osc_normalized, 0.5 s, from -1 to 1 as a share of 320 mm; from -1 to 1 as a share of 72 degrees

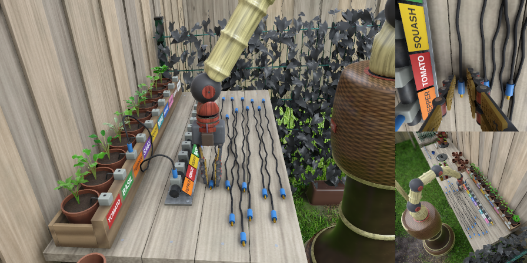R 611 245 21, 0 7 -100, -100 0 0, 22. Base. Camera 524 1026 579, 13 -88 -45, -99 -11 -7

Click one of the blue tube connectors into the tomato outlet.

[0.000, 0.000, 0.000, 0.000, 0.000, 0.000, 1.00, 0.000, 0.000, 0.000]
